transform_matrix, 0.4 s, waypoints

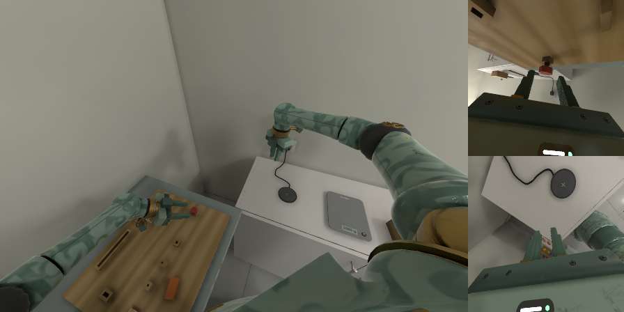R 509 -422 1050, 1 0 -100, -100 -9 -1, 20. L 490 12 928, -1 -77 -64, 100 -1 0, 45. Base. Camera 104 -35 1527, 68 -31 -67, -41 -91 0
right matrix: 0.088 -0.996 0.006 0.509 -0.996 -0.088 0.004 -0.422 -0.004 -0.006 -1.000 1.050; gripper: 0.020
left matrix: 0.007 1.000 -0.010 0.490 0.641 -0.012 -0.768 0.012 -0.768 -0.001 -0.641 0.928; gripper: 0.045
base: 0.000 0.000 0.000

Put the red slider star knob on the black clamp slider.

left matrix: 0.007 1.000 -0.009 0.490 0.641 -0.012 -0.768 -0.021 -0.768 -0.001 -0.641 0.899
